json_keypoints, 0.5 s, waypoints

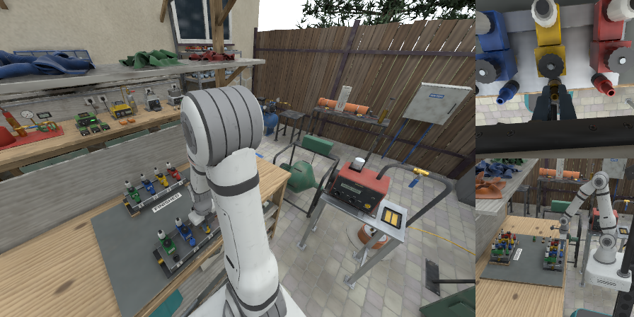R 380 -26 97, 1 0 -100, 17 -99 0, 10. Base. Camera -6 98 727, 65 -49 -58, -60 -80 0
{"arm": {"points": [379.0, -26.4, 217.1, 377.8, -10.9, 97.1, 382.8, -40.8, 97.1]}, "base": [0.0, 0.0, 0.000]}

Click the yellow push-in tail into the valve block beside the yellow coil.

{"arm": {"points": [379.1, -26.4, 216.9, 376.6, -3.5, 97.0, 384.1, -48.2, 96.9]}, "base": [0.2, 0.0, 0.000]}
